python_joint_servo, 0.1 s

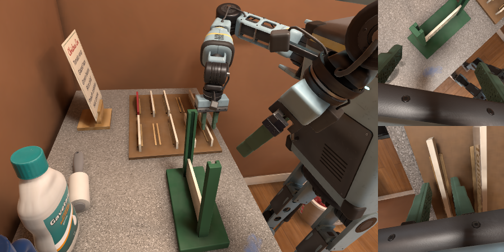R joints 118 53 -124 127 -93 68 162, 346 -242 63, -1 0 -100, 100 -1 -1, 30. L joints -21 130 53 121 124 -56 3, 394 166 325, 27 -39 -88, -82 -58 1, 110. Torso joints 505. Base. Camera 604 456 550, -21 -80 -56, -98 21 7
right.servo_j([2.066, 0.922, -2.167, 2.222, -1.624, 1.187, 2.833])
right.gripper.move(0.030)
left.servo_j([-0.371, 2.264, 0.931, 2.120, 2.163, -0.975, 0.057])
left.gripper.move(0.110)
torso.move(0.505)
base.move(0.000, 0.000, 0.000)

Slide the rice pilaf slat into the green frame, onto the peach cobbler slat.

right.servo_j([2.016, 0.923, -2.156, 2.215, -1.674, 1.176, 2.846])
left.servo_j([-0.364, 2.262, 0.933, 2.122, 2.165, -0.979, 0.059])
torso.move(0.504)
